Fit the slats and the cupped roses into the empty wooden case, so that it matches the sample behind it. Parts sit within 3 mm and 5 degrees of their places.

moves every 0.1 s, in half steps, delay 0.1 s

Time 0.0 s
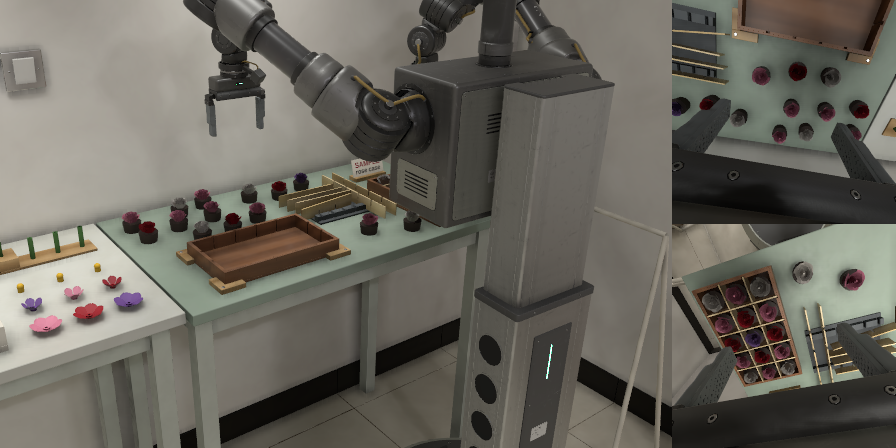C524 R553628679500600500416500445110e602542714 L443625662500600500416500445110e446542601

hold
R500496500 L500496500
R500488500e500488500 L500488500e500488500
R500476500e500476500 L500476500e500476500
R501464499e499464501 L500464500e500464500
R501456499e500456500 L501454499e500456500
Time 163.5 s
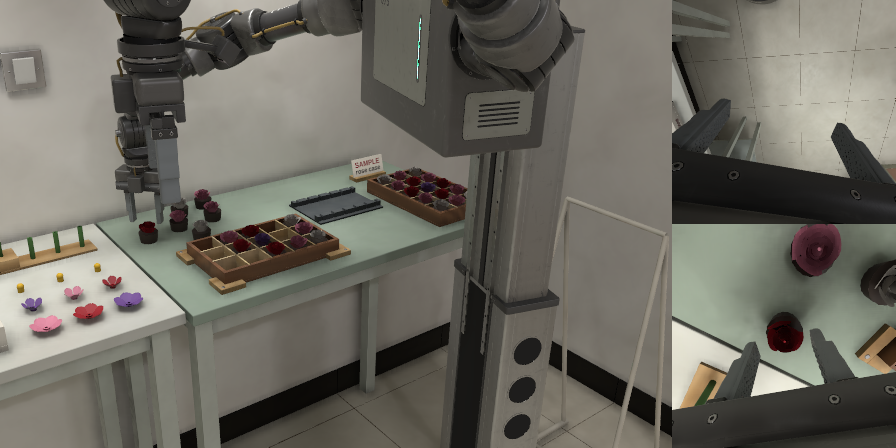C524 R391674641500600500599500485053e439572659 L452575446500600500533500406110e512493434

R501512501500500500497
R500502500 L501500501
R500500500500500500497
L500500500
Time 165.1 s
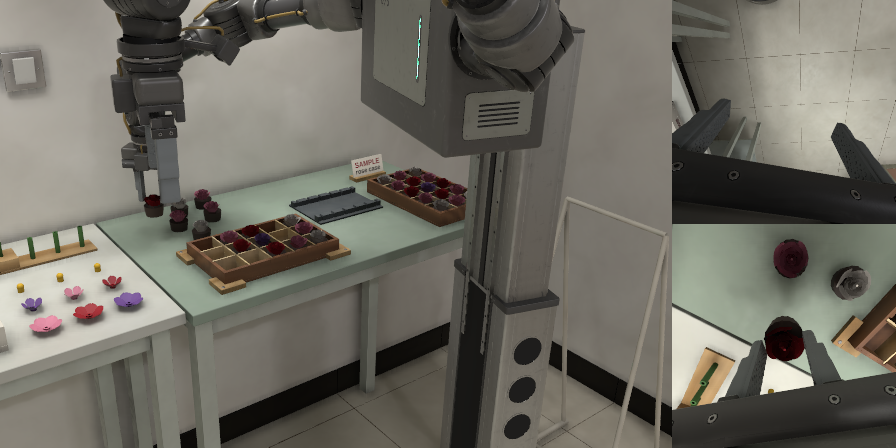C524 R398659640500600500599500485040e442563669 L452575446500600500533500406110e512493434

R620498486
R622504485 L500500500
R620504484
R620504486
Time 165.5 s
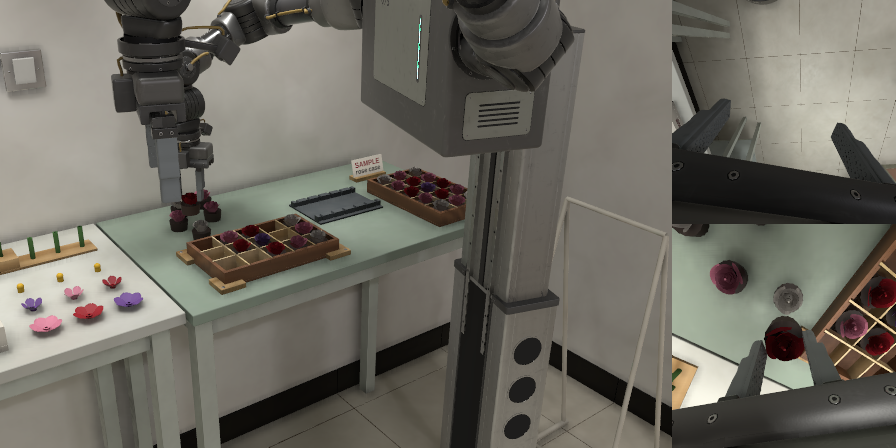C524 R420658637500600500599500485040e451562681 L452575446500600500533500406110e512493434

R622504488e528498528 L500500500
R623504486
R622504485
R622504485
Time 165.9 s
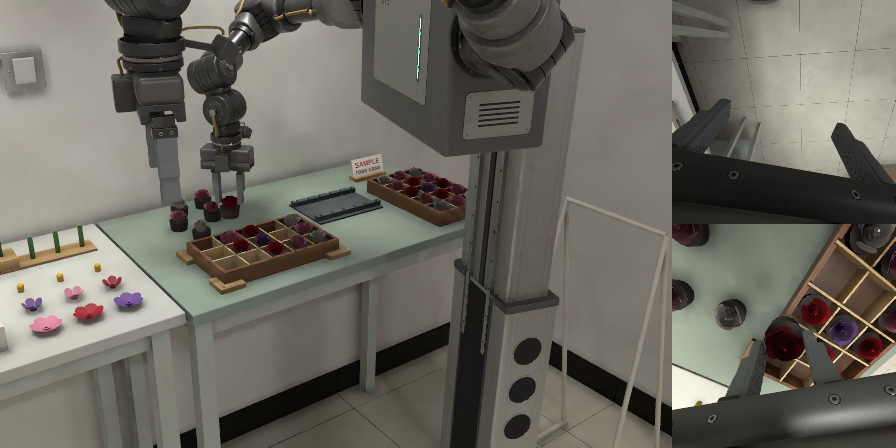C524 R444658634500600500599500484040e457562687 L452575446500600500533500406110e512493434

R619504488
R609502486 L501500499
R592502487
R562502491
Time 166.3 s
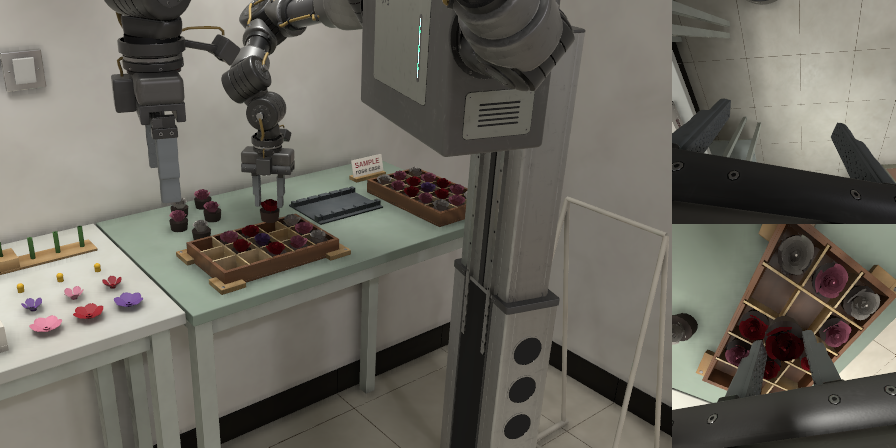C524 R464659632500600499599500484040e460565689 L452575446500600500533500406110e512493434

R530502496
hold
hold
hold
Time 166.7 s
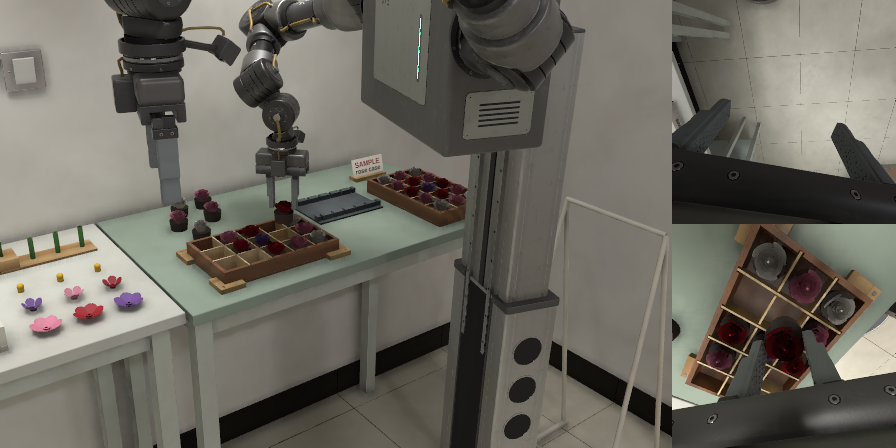C524 R472659631500600499599500484040e460568687 L452575446500600500533500406110e512493433

R500522500
R501546501
R501564501
R500564503
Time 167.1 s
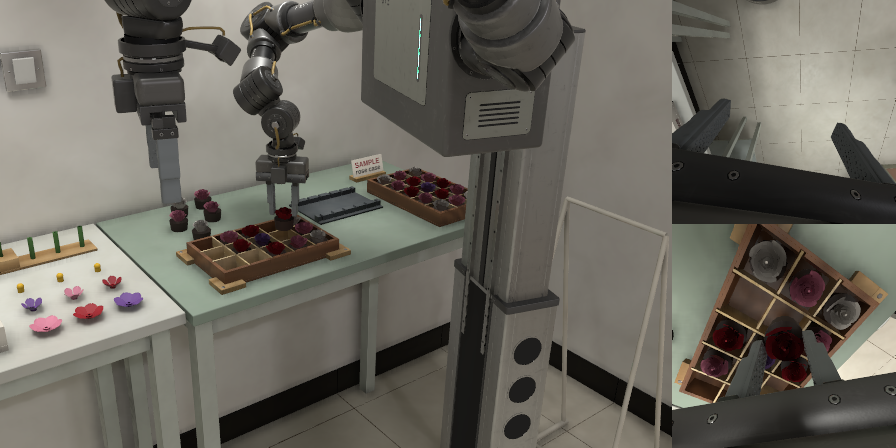C524 R472665631500600499599499484040e460570687 L452575446500600500533500406110e512493433

R500554500e504524490
R500540500
R499524499
R500512500501500501508
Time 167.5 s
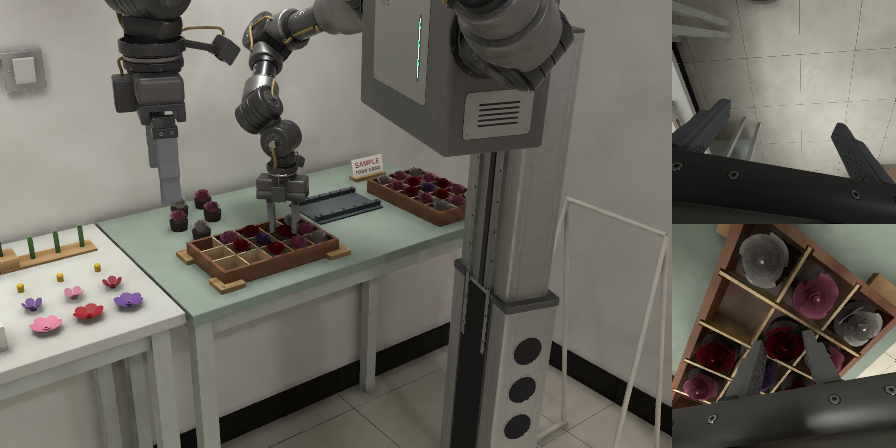C524 R472675631500600499599499485040e462575686 L452575446500600500533500406110e512493433

hold
hold
hold
hold
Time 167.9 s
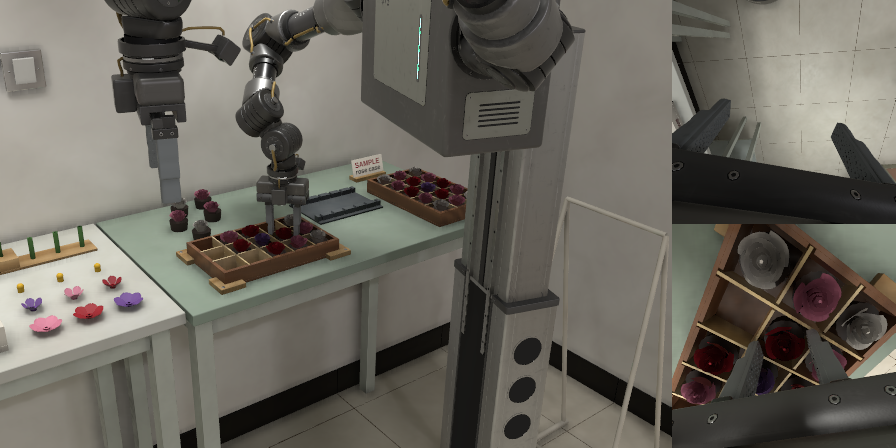C524 R471676631500600500599500485048e462576686 L452575446500600500533500406110e512493433

hold
R500468500
R494436503500500500510
R468424513
R439436524
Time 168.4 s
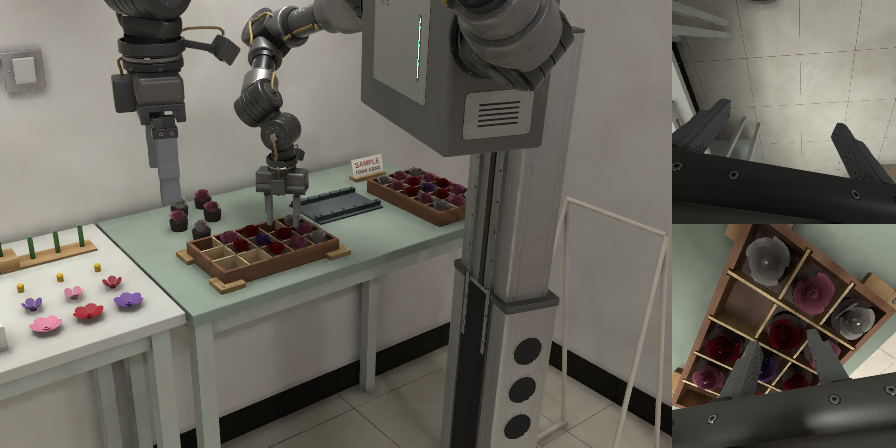C524 R471668631500600500599500485057e461573687 L452575446500600500533500406110e512493434

R411464536
R398490543
R391508545
R391510545
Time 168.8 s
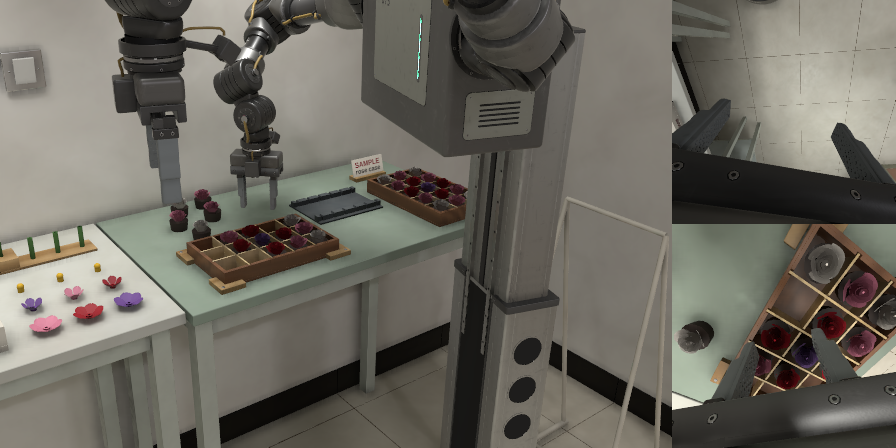C524 R454662638500600500599500485058e463564691 L452575446500600500533500406110e512493433

R391510542
R394510542
R391508542e477498480 L500500500
R391508542e473500476 L500500500
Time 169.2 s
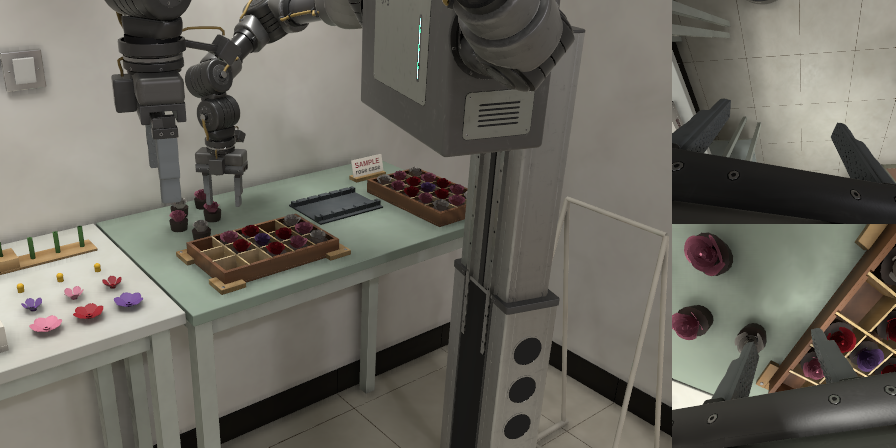C524 R433664647500600500599500485058e462563691 L452575446500600500533500406110e512493434

R391508542e464500468 L500500500
R396510540e462506462
R410508537e467508465
R428506530
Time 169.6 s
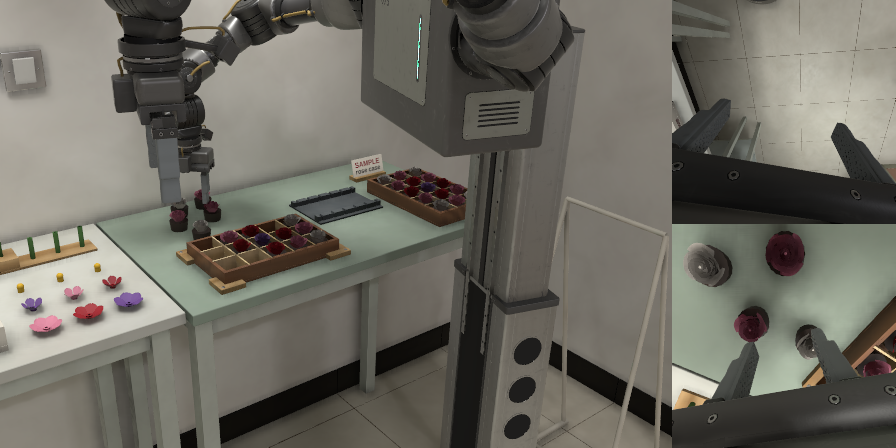C524 R413666655500600500599500485058e455563685 L452575446500600500533500406110e512493434

R461504517
R484500504
hold
hold
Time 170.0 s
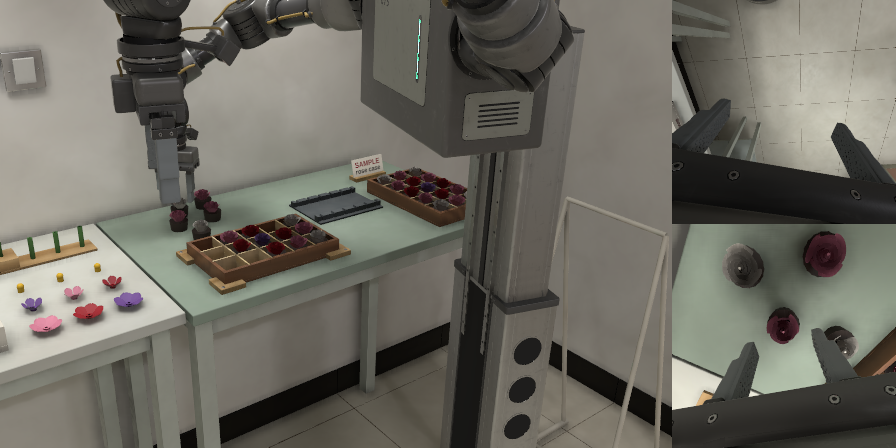C524 R405667658500600500599500485058e452564681 L452575446500600500533500406110e512493434

hold
hold
R499524501500500500497
R499544501
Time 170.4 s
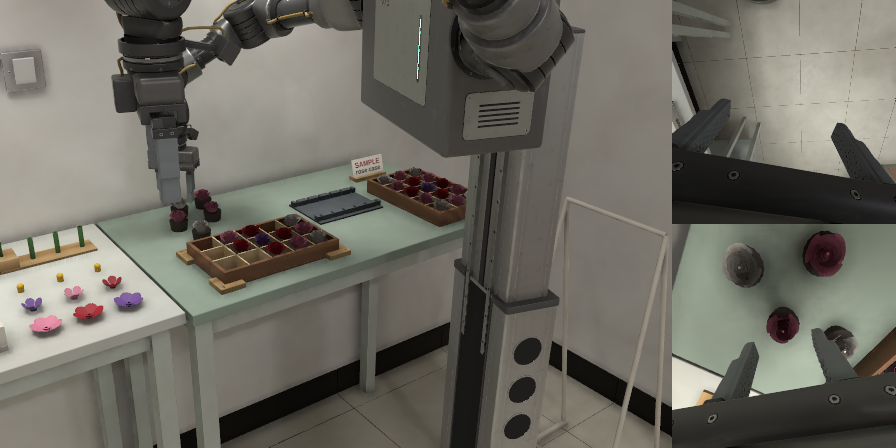C524 R405667658500600500599500485058e452564681 L452575446500600500533500406110e512493434

R500554500
R501546501500502500497
R501530501
R501512501500500500497
